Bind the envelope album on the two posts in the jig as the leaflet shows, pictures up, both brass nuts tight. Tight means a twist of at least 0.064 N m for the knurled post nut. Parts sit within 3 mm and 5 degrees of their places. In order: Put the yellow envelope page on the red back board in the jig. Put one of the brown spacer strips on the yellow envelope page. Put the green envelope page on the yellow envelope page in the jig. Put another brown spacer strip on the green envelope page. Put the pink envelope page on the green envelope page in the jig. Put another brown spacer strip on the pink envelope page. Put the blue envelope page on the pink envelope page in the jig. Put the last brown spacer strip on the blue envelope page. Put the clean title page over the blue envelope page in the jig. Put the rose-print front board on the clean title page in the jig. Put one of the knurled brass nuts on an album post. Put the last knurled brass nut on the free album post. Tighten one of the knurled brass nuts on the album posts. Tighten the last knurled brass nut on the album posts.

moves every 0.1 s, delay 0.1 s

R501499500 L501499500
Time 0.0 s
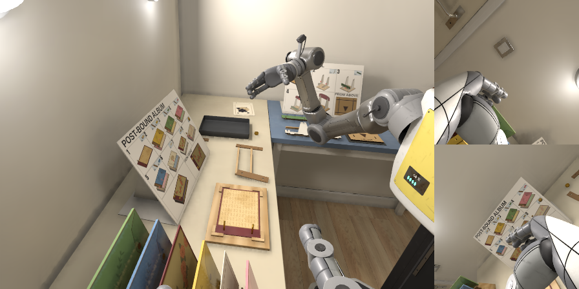C531 R540565453463512408417541539104t509490633i525612635m507613635r489613631e617626499 L505545281469513594589469533104t509510633i525388635m507387635r489387631e611584215

B500500494
B502500480
B504500463
B505499450
B505499442
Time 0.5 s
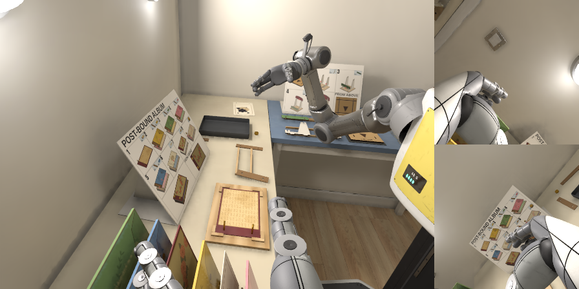C531 R547564462456512411421541545104t509490633i525612635m507613635r489613631e624626501 L497545293477513596591469526104t509510633i525388635m507387635r489387631e601584218

B505499441
B504500447
B503500460
B502500477
R501499498
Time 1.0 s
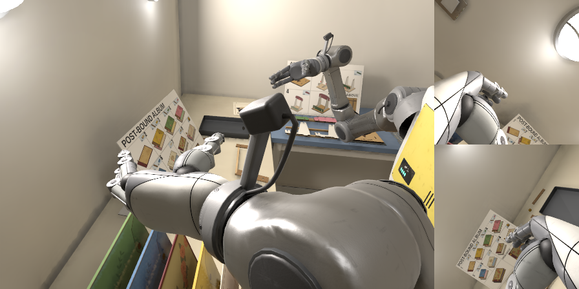C531 R563565480441512420430541558104t509490633i525612635m507613635r489613631e649626504 L485545323494513599594469509104t509510633i525388635m507387635r489387631e570584231

hold
hold
hold
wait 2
Rr500491501
Rr499460495
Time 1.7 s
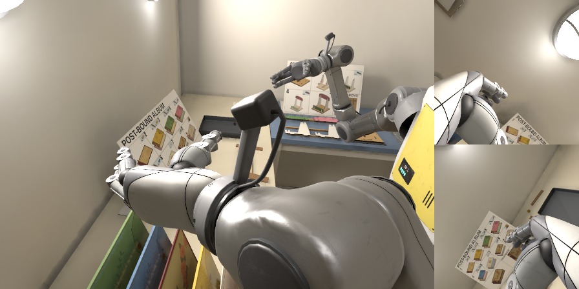C531 R564565481440512421431541559104t509490633i525612635m507613635r489613631e651626504 L484545325495513599595469508104t509510633i525388635m507387635r489387631e568584232

Ri501500500r500434467
Rr500444446
Rr502473452
Rr501496473
Rr501500490
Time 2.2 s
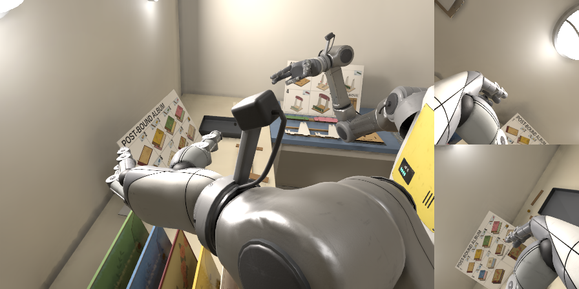C531 R564565481440512421431541559104t509490633i526612635m507613635r489543579e650626504 L484545325495513599595469508104t509510633i525388635m507387635r489387631e568584232

Rr500500495
Lm500501500
Li497500500m499516499r500509501
Li494500500m498543486r499540495
Li493500500m500558461r500566467
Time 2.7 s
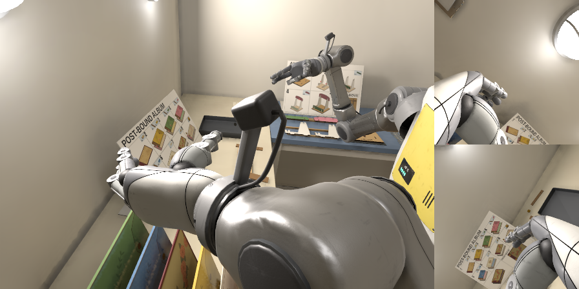C531 R564565481440512421431541559104t509490633i526612635m507613635r489543572e650626504 L484545325495513599595469508101t509510633i523387635m506398635r489393632e568584232

Li494500500m501545450r500556446
Lm502521462r502527452
Li499500500r501505475
Lm500501494r501500490
Lr500499494
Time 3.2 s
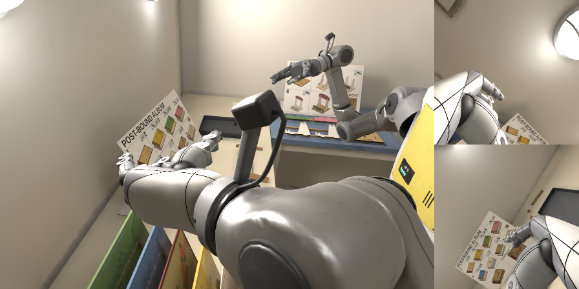C531 R564565481440512421431541559104t509490633i526612635m507613635r489543572e650626504 L484545325495513599595469508074t509510633i516387634m506453582r489457576e568584232

hold
L501498500500500501500r500500499
L499495500499500504500
L496490501496500510500e497495501
L494484503493499518500e496491501
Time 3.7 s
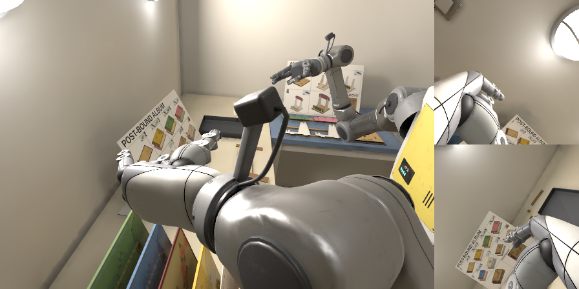C531 R564565481440512421431541559104t509490633i526612635m507613635r489543572e650626504 L483544325495513599595471509073t509510633i516388634m506453580r489457572e568584233

L493477504491499525500e494488502
L493471506488499531500e492487503
L494466508484499538500e492483503
L498461511481499545500e493482503
L504457514477499551500e492480504
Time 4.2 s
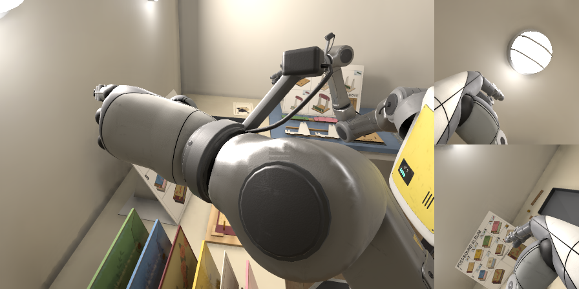C531 R564565481440512421431541559104t509490633i526612635m507613635r489543572e650626504 L478530328480531593594533509073t509510633i517388634m506453580r489457572e565576233

L511457518473499556500e493479504
L517459522470500560500e493477503
L525463527466501565500e495474504
L532472531463501568500e497474503
L539484534462503570500e500473502
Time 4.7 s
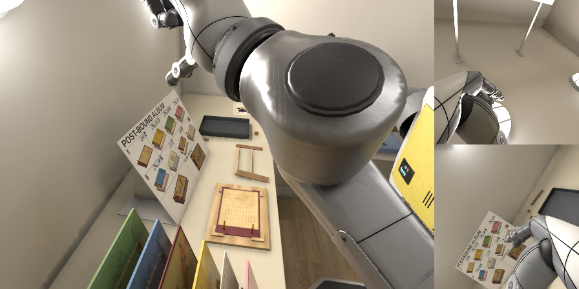C531 R564565481440512421431541559104t509490633i526612635m507613635r489543572e651626504 L485509340438534570512593465074t509510633i517388634m506453580r489457572e563562235

L542498533460505571500e502472502
L543512531458507571500e503472502
L540530527456511569500e505472501
L536545519455516567500e507472501
L532557508454521563500e509472501
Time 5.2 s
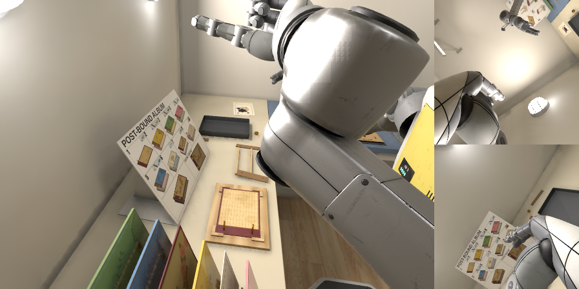C531 R564565481440512421431541559104t509490633i526612635m507613635r489543572e650626504 L506513357429488570431492428074t509510633i517388634m506453580r489457572e564547235

L525565494453524557500e510474500
L516569480454525550500e510476501
L509568467455526541500e510478501
L505562457456526532500e509482500
L503553452459524524500e507484502
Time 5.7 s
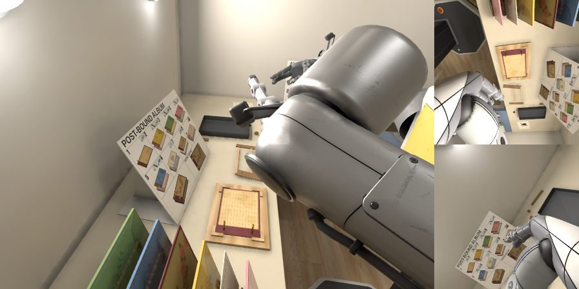C531 R564565481440512421431541559104t509490633i526612635m507613635r489543572e650626504 L518550349476512596473404505074t509510633i517388634m506453580r489457572e571535234

L505541453465522514500e505487502
L508528459472519507500e503489503
L509518467478515502500e501490503
L509512474483512500500e499493503
L508508481488509499500e499495502
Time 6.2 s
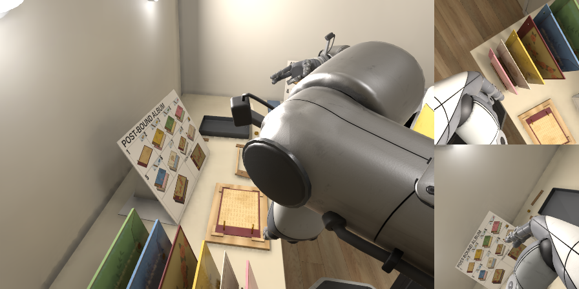C531 R564565481440512421431541559104t509490633i526612635m507613635r489543572e650626504 L522569326503557582504418557074t509510633i517388634m506453580r489457572e576529234

L505504488493505499500
L503501495
hold
hold
hold
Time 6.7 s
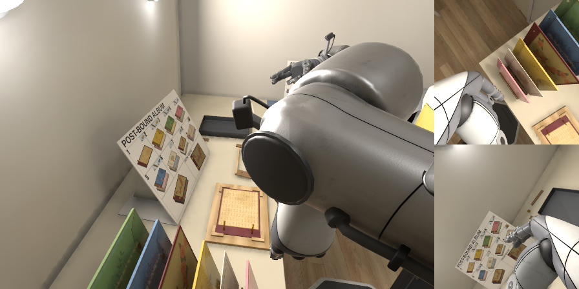C531 R564565481440512421431541559104t509490633i526612635m507613635r489543572e650626504 L524571322509564576507423564074t509510633i517388634m506453580r489457572e576528234

hold
hold
L502499499
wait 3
R500490498504496499500t501505501i500497501m500497500 L501499500499501500500t501495501i500503501
R497483493507492498500t501508501i500493501m500494500 Lt501492501i499506501
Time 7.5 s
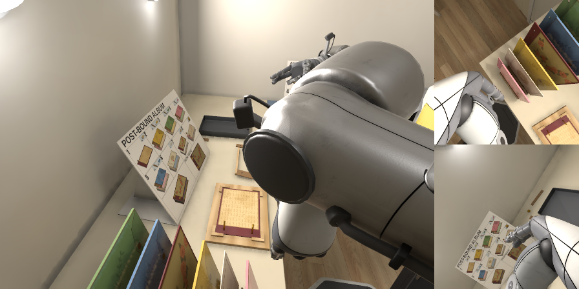C531 R564564481440513421431541559104t509490633i526612635m507613635r489543572e650626504 L524571322509564576507423564073t509510633i517388634m506453580r489457572e576528234

R488492480506493499500t502510500i500490500m500491500 Lt502490501i500509501
R480505466504495500500t502510500i500490499m500490500 Lt502490500i500510500
R476512458503496500500t502510500i500491499m500489500 Lt501490500i500510500
R475514455503496499500t502510500i500491500m500489500 Lt502491500i500510500
R475515455503497499500t502510500i500490500m500489500 Lt502491500i500510500
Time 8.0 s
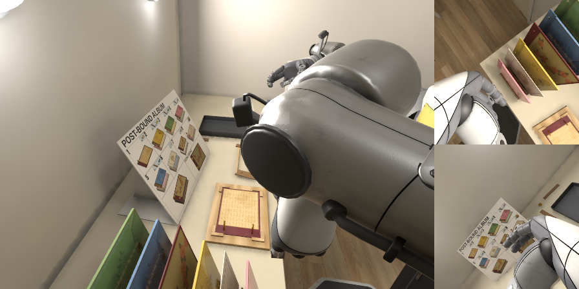C531 R555565465450522416425537554076t511506634i526597635m506598635r489543572e642620509 L524571322509565576508424564050t511494634i516403636m506453580r489457572e576527234

R475515455503497500500t502511500i500490500m500489500e470498500 Lt502490500i500510500
R475514455503497500500t502510500i500489500m500489500e465498498 Lt502491500i500511500
R475514455503497499500t502509500i500489500m500489500e462496497 Lt502491500i500511500
R474515455503497499500t501509500i500489500m500489500e460496494 Lt501492500i500511500
R474515455503497500500t501509500i500489500m500489500e457498490 Lt501493500i500511500
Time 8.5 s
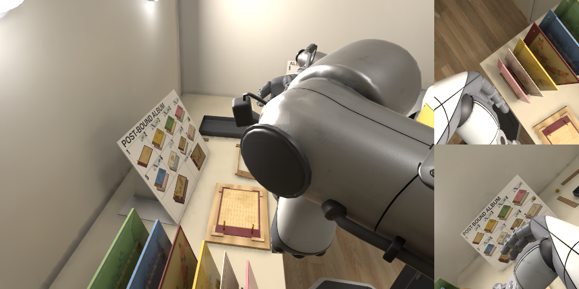C531 R542573443455527415422536552046t514520634i526582635m506582635r489543572e626618509 L524571322509565576508424564030t513482634i516418636m506453580r489457572e576527234

R475514455503497500500t501509500i500489500m500489500e455500487 Lt501493500i500506500
R475514455503496499500t501509500i500495500m500495500e454501483 Lt502491500i500506500
R475514455504496499500t500502500i500496500m500495500e454502478 Lt500491498i501512497m500500499r500500499
R474514455504497500500t500503500i500498500 Lt500501500i500502500m500500501r500500499
R474515455503497500500t500502499m500498499 Lt500501500i500499500m500500501r500499500
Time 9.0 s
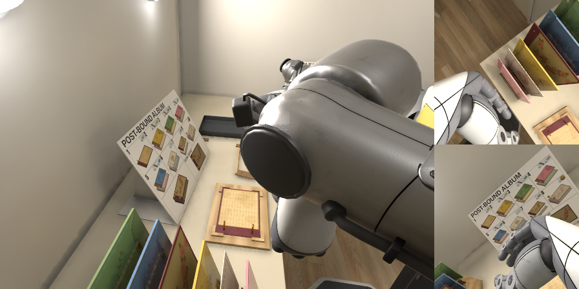C531 R526583415463533413419533548021t515531634i526569635m506568636r489543572e602618501 L524571322509565576508424564008t516468633i517434634m506453579r489457571e576527234

R475515455503497499500t501513496i499493498m500494497r500501498 Lt500496499i500503499m500500501
R475514456503497499500t500501500i500499500m501500500r500501500e463504467 Lt502479494i503520493m500500497r500500498
R474514455503497500500t500503500i500498500m500498500r500500499e466505465 Lt500499501i499498501m500500499r500501500
R474515455503497500500t500509498i499495499m500495499r500500497e469504465 Lt500498500i500500501
R474514455503497500500t499497501i500502500m500501500r500500501e471502464 Lt498510503i498487503m500500502
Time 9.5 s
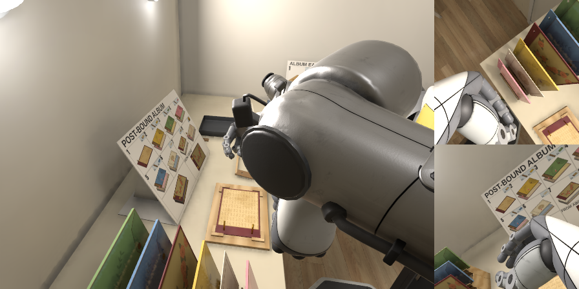C531 R512591391469539413416532544011t516537633i526565635m507565634r489544571e581620484 L524571322509565576508424564000t517461632i518439634m507453579r489457570e576527234

R475514456503497499500m500504501e474501465 Li499494501m500500501
R477513459503497499500e477499467
R482510468502498500500m500502501
R488507478501499501500
R494503489
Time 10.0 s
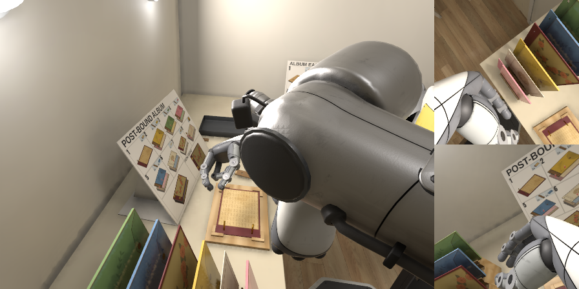C531 R500599369475544414414531541017t516534634i526567635m507567635r489544572e568619467 L524571322509565576508424564010t515468634i517431635m507453580r489457571e576527234

hold
hold
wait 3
R502499501
R502498502 L501499502
hold
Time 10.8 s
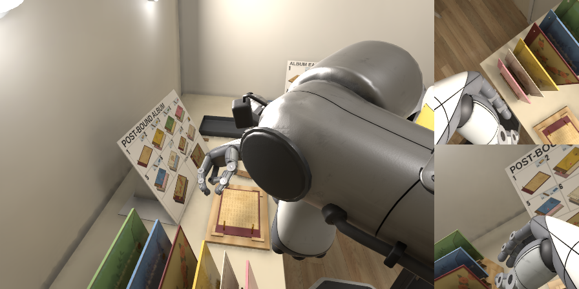C531 R499599368474543414414530541017t516534634i526567635m507567635r489544572e567619464 L524571322509565576508424564010t515469634i517431635m507453580r489457571e576527234

hold
L502499501
hold
R502498496
R501496489
R500494479
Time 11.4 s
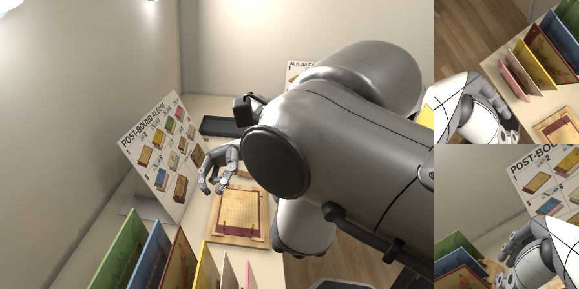C531 R499599366474543414414530541017t516534634i526567635m507567635r489544572e567619464 L524571322509565576508424564010t515469634i517431635m507453580r489457571e576527234

R500492467e483494471
R501497462501501500500e485497466
R501508464e492503469
R501522474
R501533488
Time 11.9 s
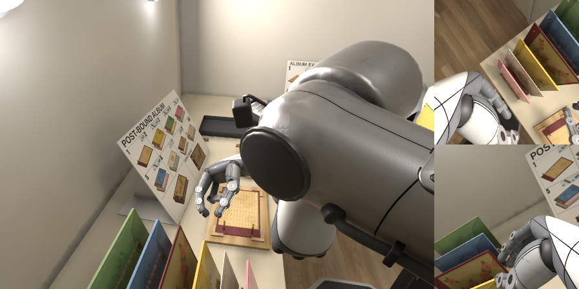C531 R499600348474544414414530541017t516534634i526567635m507567635r489544572e560618450 L524571322509565576508424564010t515469634i517431635m507453580r489457571e576527234

R501533499
R502525502
R502514501
R501505501500501500500
hold
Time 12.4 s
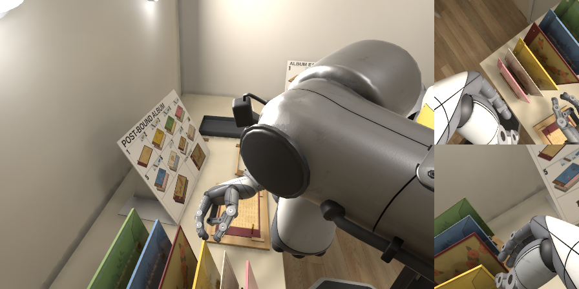C531 R499613347474544414414530542017t516534634i526567635m507567635r489544572e565625449 L524571322509565576508424564010t515469634i517431635m507453580r489457571e576527234

hold
hold
R500499494
R499500486
R499500482e492495488
R498499482499500500500e489489491
